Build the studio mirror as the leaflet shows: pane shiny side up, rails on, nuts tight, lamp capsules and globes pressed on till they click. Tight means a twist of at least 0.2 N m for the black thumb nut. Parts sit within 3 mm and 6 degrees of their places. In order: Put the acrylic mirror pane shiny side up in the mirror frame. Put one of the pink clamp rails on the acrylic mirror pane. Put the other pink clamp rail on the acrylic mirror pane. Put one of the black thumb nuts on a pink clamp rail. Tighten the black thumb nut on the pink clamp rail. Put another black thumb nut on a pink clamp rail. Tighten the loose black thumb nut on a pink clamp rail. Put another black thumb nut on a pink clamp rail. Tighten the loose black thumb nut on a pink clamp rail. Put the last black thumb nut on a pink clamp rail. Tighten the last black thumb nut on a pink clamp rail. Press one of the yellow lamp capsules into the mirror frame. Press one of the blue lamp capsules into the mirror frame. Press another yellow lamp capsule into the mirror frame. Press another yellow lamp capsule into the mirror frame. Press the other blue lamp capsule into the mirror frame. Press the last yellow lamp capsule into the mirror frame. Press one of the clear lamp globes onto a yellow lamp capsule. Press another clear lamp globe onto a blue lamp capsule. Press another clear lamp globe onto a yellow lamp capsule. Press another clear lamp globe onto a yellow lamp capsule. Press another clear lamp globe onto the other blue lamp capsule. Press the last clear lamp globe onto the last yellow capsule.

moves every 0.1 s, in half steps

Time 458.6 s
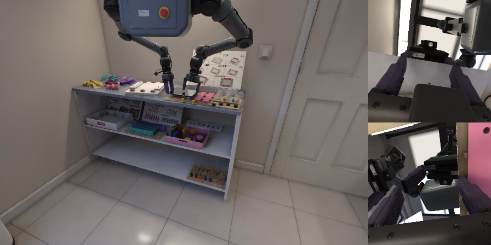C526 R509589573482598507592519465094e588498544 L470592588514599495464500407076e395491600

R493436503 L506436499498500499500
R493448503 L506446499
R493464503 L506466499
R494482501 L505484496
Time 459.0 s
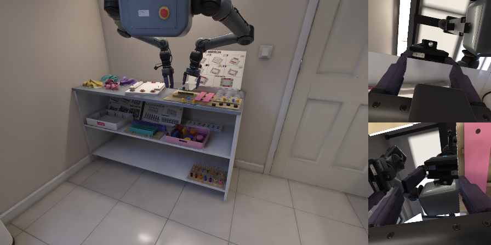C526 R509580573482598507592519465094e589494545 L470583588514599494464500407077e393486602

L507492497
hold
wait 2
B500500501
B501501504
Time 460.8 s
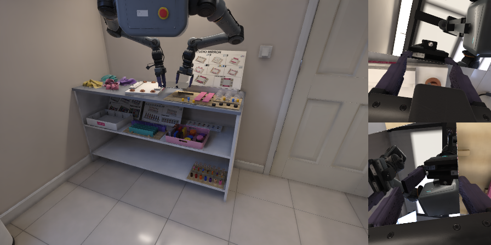C526 R496579581481598504595519476094e579493563 L455582591514599496476499403077e377485595

B501503511
B501502509
B500502506
B500501504
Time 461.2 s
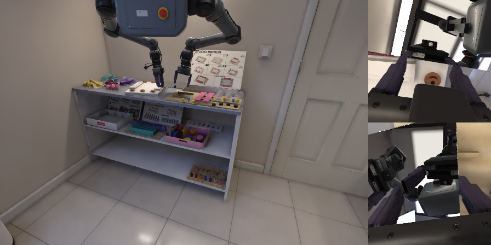C526 R492579582481598504596519479094e576493567 L452582591514599496479500402077e373485593

hold
B500500502
B501501504
B501502506
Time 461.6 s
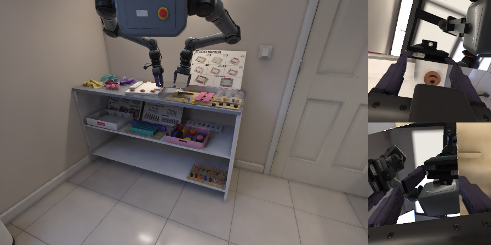C526 R491579582481598504596519480094e575493568 L451582591514599496480499402077e373485592

L504498501 B501503509
B501503511
B501503513
B502504515
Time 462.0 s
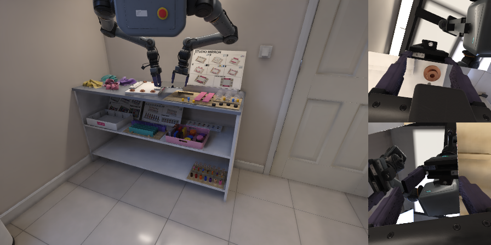C526 R488579584481598503597519483094e572493572 L447582591515599497483499402077e368485590

B502504516
B502504516
B501504516
B501505516
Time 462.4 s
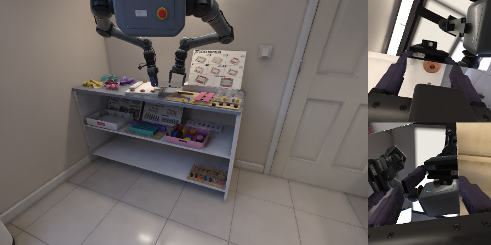C526 R482579586481598502597519488094e566493578 L441582591515599498488499401077e362485586

B502504516
B502504515
B501503513
B501503511
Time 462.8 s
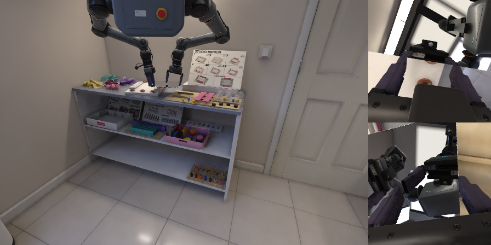C526 R477579588481598501598519492094e561493584 L435582591515599498492500400077e357485582

B501503509
B501502507
B500501505
hold
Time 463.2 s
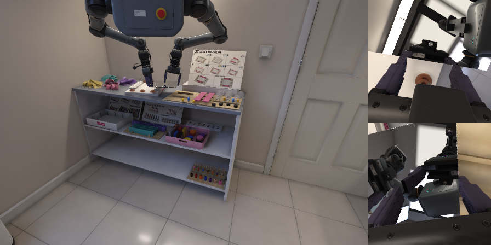C526 R473579588481598501598519495094e558493586 L432582591515599499494499400077e354485580

B500500501
B501501503
B501502506
B501502509
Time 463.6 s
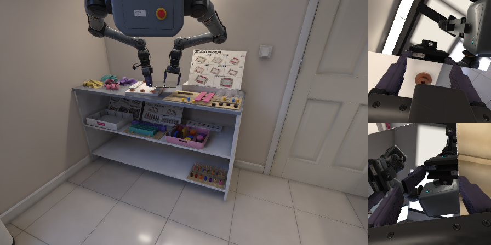C526 R472579589481598501598519496094e557493588 L431582591515599499495500400077e353485579

B501503511
B501504513
B501504514
B502504515
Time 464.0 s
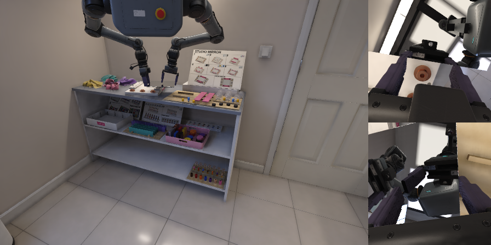C526 R467579590480598500598520499094e553493592 L426582590515599499499499400077e349485576

B502504516
B502504517
B501504516
B501504515
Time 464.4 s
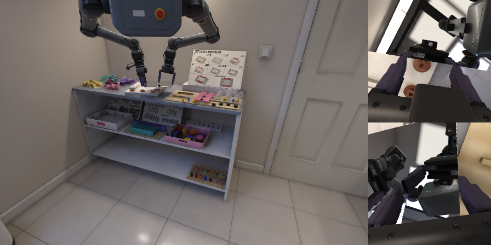C526 R461579591481598499598519504094e546493597 L420582589515599500504499400077e344485571

B502504515
B502504514
B501503511
B500502509
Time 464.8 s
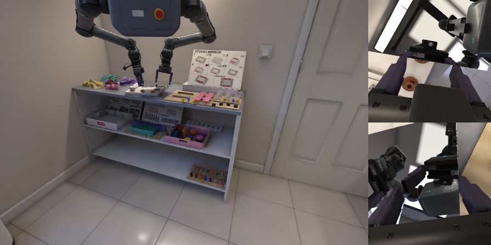C526 R456579591481598498598520508094e541493601 L415582588515599501508499400077e339485567

B500501506
B501501504
hold
B500501502
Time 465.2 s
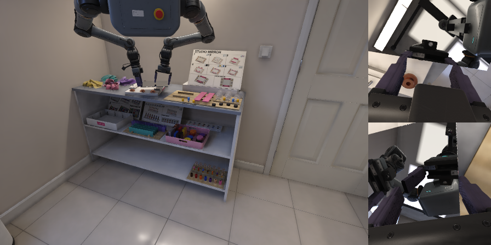C526 R454579592481598498598519510094e539493603 L413582588515599501510500400077e338485565

B500501504
B501502507
B501502509
B501503511
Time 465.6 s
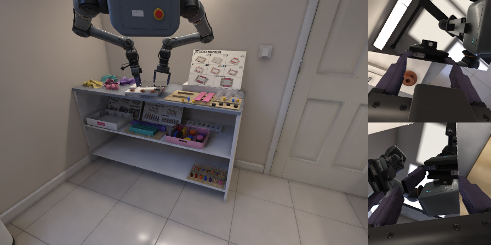C526 R452579592481598498597519512094e536493604 L411582587515599501512500401077e336485563

B501504514
B502504515
B502504516
B502504516
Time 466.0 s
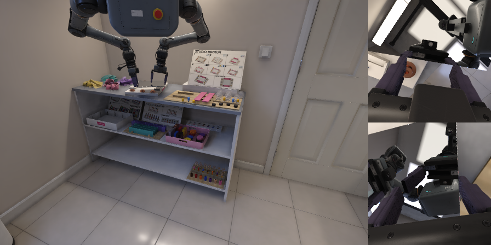C526 R446579592481598497597519516094e530493609 L406582586515599502516500401077e332485558

B501504516
B501504516
B502504515
B502504514
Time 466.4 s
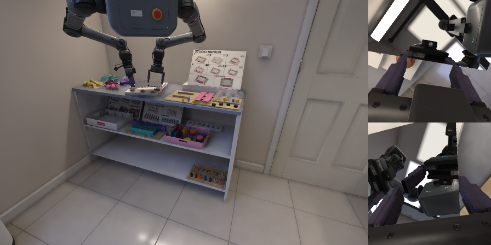C526 R440579592481598496596519521094e523493613 L400582583515599503521499402077e328485553

B501503512
B501503509
B501502507
B500501505
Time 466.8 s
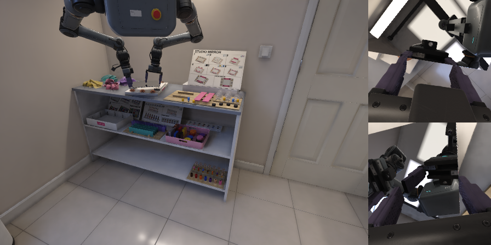C526 R436579592481598495595519523094e518493615 L396582582515599503524499403077e325485549

hold
hold
hold
hold
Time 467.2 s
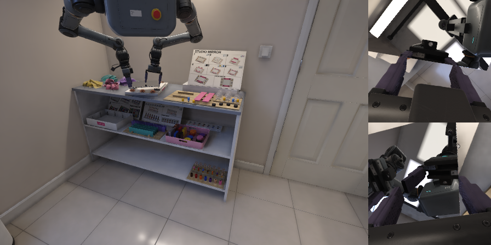C526 R436579592481598495595519524094e518493615 L396582582515599503524499403077e325485549

hold
R493498507500496503500 L508498503501496498500
R491498516500490503500 L507498505501490498500
R490496525499482502500 L510498507501482498500
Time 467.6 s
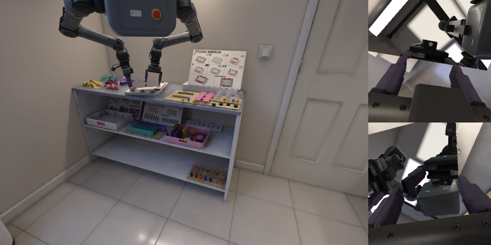C526 R436579594481598494594519529094e518493615 L396582582514599504529500404077e325486549

R489496534499478502500 L511498508501478498500
R488498538499476502500 L513498509500476497500
R487498540498474503500 L515498510500474497500
R485498538499472504500 L514498512501474498500
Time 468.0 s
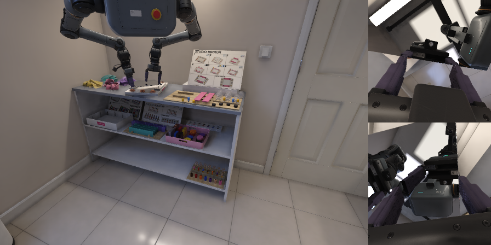C526 R435579603483598490587520546094e516490617 L398582584513599507547500412077e326488549

R485498538500472503500 L515498513501474498500
R485498538499474502500 L517498514501474498500
R485496538499474502500 L518498515501474498500
R486496537500472503500 L521498515501474498500
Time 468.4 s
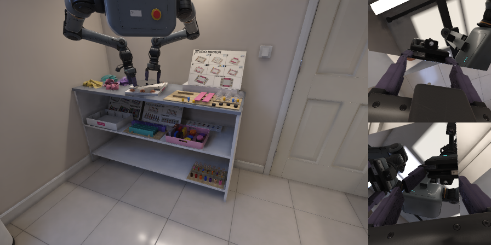C526 R433579612486598487576519562094e513488619 L400582586511599509564500423077e329490550

R485498536499472504500 L521498515501474498500
R485500536498474503500 L522496518501474498500
R484498537499474502500 L521496519502474497500
R483498535499472502500 L522498521502474497500e520502514
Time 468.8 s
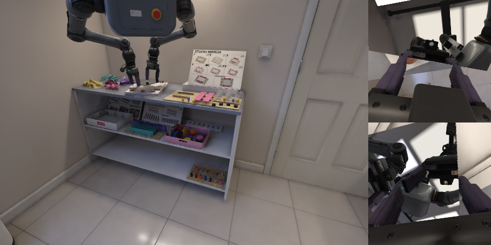C526 R431579620488598485564520574094e507486621 L404582588509599511576500435077e333492552

R481498533499472502500 L522498521501474498500
R484498533499472502500 L523496523501474498500
R483498532499472502500 L523498523501474498500
R483500532499474502500 L524498524501474498500
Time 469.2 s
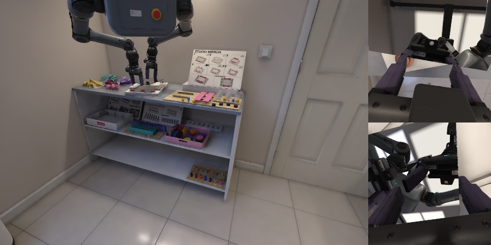C526 R428579628491598483547519586094e499483622 L408582592507599513588500452077e338493556

R483500532498474503500 L525496527501474498500
R484498530498472503500 L524496529501474498500
R485500528499472502500 L524498529503474500500
R483500527499474502500 L525498530503474500500
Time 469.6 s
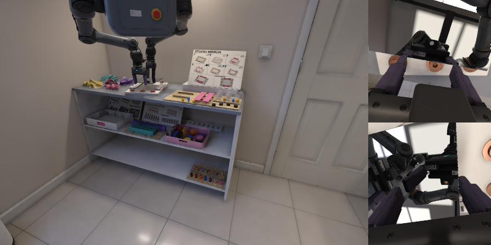C526 R425579637495598481527520594094e490481623 L413582597503599514596500472077e345495559

R484502526497474500500 L524500529501474498500
R486516520497478500500 L519514525504480498500
R489530512499486502500 L512528521503486500500
R494534501499492502500 L508530513
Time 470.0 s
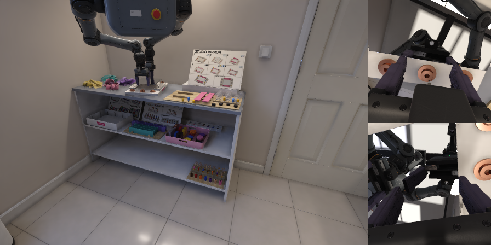C526 R423583642497598480515520597094e481481622 L417586601502599514599500486077e351498560

R498526496 L505522511503496500500
R496514495497498500500 L500512507
hold
hold
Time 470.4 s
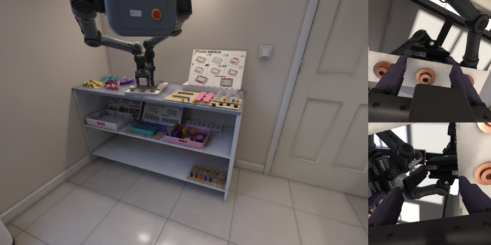C526 R423586642498598480514520597094e479483621 L417589601502599514599500486077e352499560

hold
hold
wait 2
R497512493 L500506507
R497522493 L498516506
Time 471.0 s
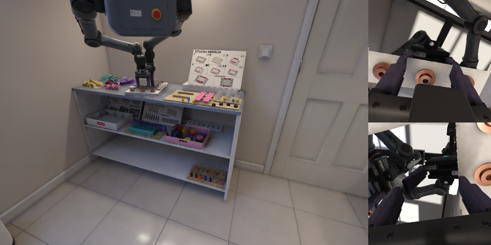C526 R423587643498598480514520597094e478483621 L417590601502599514599500486077e352500560

R497524490 L499518504
R496518492 L498512506
R495512497 L498506510503500500500
R495508497 L496504509
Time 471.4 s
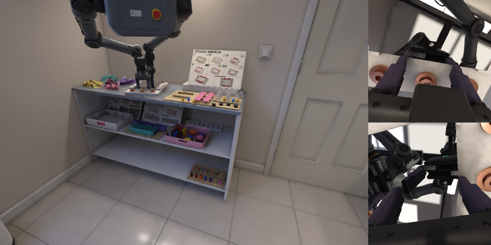C526 R422591643498598480514520597094e476486620 L416593601502599515599500486077e353501559

R496504492 L497502505
R497502490 L498500503
R498502489 L500500503
R501502491 L502500504
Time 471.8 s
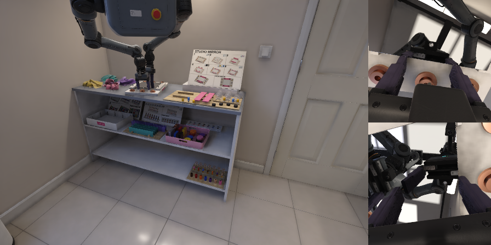C526 R422591642498598480514520597094e476486620 L417593601502599515599500486077e353502559

R502502494 L503500507
R501502496 L501500508
R498502496 L499500509
R496502492
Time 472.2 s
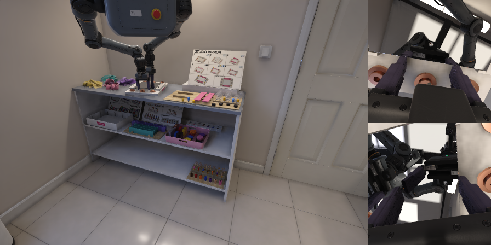C526 R422591642498598480514520597094e476486620 L417594601502599515599500486077e353502559

R496504492 L498500506
hold
R499502492497500500500
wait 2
R499502494 L499500502
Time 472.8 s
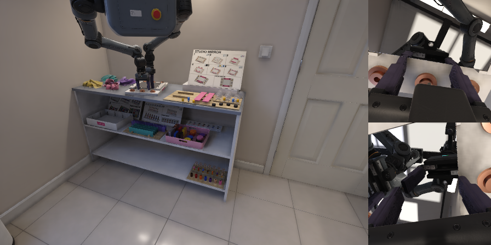C526 R422592642498598481514519597094e476486620 L417594601502599515599500486077e353502559

R500502500 L498500499
R499502504 L497500493e493494500
R501500508 L498500489
hold
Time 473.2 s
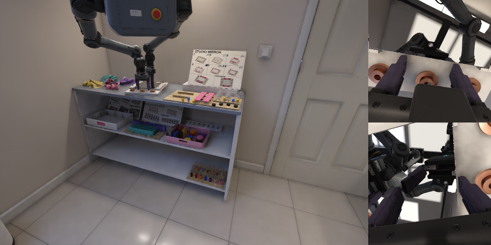C526 R422592644497598479514521597094e474486619 L416594600502599516599500486076e352501559

R500500503
hold
hold
R500482500506500499460 L500478500
